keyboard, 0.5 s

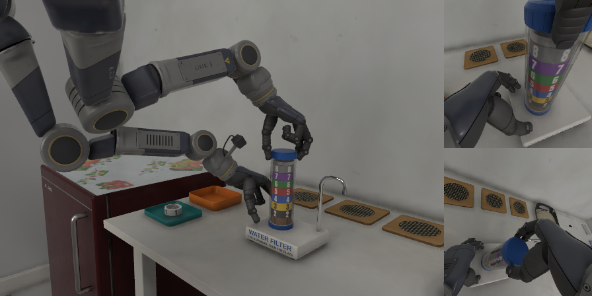R 143 176 825, -1 100 0, 98 1 21, 55, tips 13 12 124, 24 83 125, 5 82 125, -10 40 58, -22 40 53. L 117 333 857, 37 84 -39, -73 1 -68, 72, tips 15 -3 124, 24 -90 125, 6 -91 126, -10 -40 66, -21 -39 60. Base. Camera 388, 0 19 98, 100 -1 0

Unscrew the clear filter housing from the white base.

R> d1 r1 q49 x18 thumb 3 29 -7 index -1 -13 -2 middle 0 -12 -3 ring 0 1 2 little 1 1 2 L> r8 w1 z2 middle 0 0 -1
